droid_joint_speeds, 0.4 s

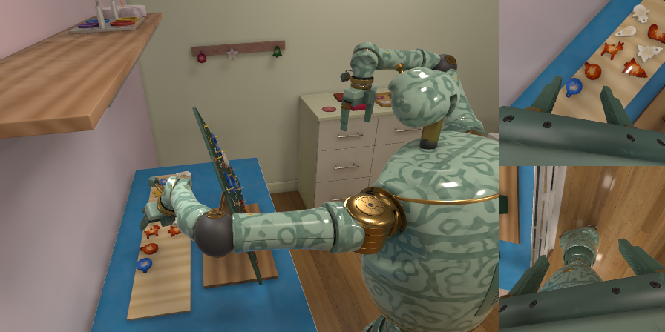R joints 142 39 -97 108 -94 120 -148, 398 -153 400, 1 2 -100, -4 -100 -2, 110. L joints 108 62 -110 81 81 -58 -137, 651 498 171, 59 23 -78, 2 -96 -27, 62. Torso joints 279. Base. Camera -238 787 862, 69 -53 -49, -63 -78 -4

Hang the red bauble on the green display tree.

[0.00, 0.00, 0.00, 0.00, 0.00, 0.00, 0.00, 0.00, -0.56, -0.47, 0.10, -0.81, -0.49, 0.76, 0.59, 0.44, 0.000, 0.000, 0.000, 0.000]
